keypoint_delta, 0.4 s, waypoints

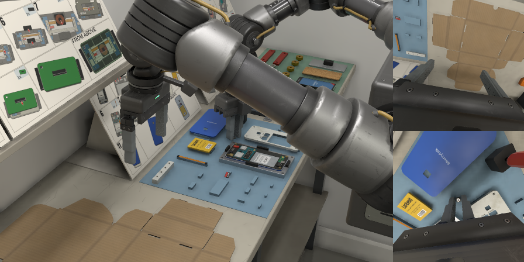R 129 808 1444, 0 100 -1, 80 0 60, 16. L -77 608 1038, 0 100 0, -43 0 -90, 110. Base. Camera 823, 2 49 87, 100 -4 0

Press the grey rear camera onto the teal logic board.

R500502500512499510487499491 L500500500
